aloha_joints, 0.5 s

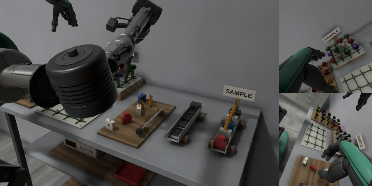R joints 65 99 -44 108 130 -81 -56, 381 -372 233, -1 -1 -100, 36 93 -1, 31, tips 15 23 124, 24 69 126, 6 70 125, -10 40 66, -21 39 59. L joints 119 15 -79 92 74 -97 75, 494 -55 335, 0 0 -100, -100 0 0, 96, tips 15 12 123, 21 -106 124, 4 -106 125, -13 -107 122, -28 -104 102. Torso joints 231. Base. Camera -249 -764 514, 80 41 -43, 46 -89 -1
[2.074, 0.259, -1.378, 1.608, 1.300, -1.695, 1.306, 1.00, 0.015, 0.012, 0.123, 0.021, -0.106, 0.124, 0.004, -0.106, 0.125, -0.013, -0.107, 0.122, -0.028, -0.104, 0.102, 1.140, 1.729, -0.766, 1.892, 2.260, -1.414, -0.980, 0.33, 0.015, 0.023, 0.124, 0.024, 0.069, 0.126, 0.006, 0.070, 0.125, -0.010, 0.040, 0.066, -0.021, 0.039, 0.059, 0.231, 0.000, 0.000, 0.000]

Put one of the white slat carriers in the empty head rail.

[2.073, 0.259, -1.378, 1.607, 1.300, -1.695, 1.306, 1.00, 0.015, 0.012, 0.123, 0.021, -0.106, 0.124, 0.004, -0.106, 0.125, -0.013, -0.107, 0.122, -0.028, -0.104, 0.102, 1.127, 1.405, -0.743, 1.751, 2.184, -1.820, -1.445, 0.29, 0.015, 0.025, 0.124, 0.023, 0.068, 0.125, 0.006, 0.068, 0.125, -0.010, 0.040, 0.067, -0.021, 0.039, 0.059, 0.231, 0.000, 0.000, 0.000]
